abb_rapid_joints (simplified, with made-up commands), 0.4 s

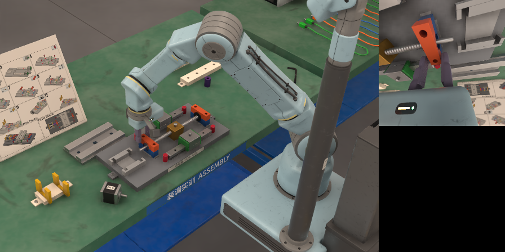R joints -49 38 -23 108 11 45 0, 476 258 61, 0 0 -100, 0 100 0, 27. Torso joints 525. Base. Camera -554 1141 1217, 53 -56 -63, -70 -71 4
MoveAbsJ [-48.8,37.9,-23.4,108.2,11.1,44.7,0.3], v10, fine, tool0;
g_MoveTo 27.3;
Set_torso [524.7];
Set_base [0.0,0.0,0.0];

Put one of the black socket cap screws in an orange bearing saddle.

MoveAbsJ [-45.9,34.1,-23.6,106.1,5.4,50.7,-5.5], v150, fine, tool0;
g_MoveTo 20.3;
Set_base [0.0,-0.2,0.0];
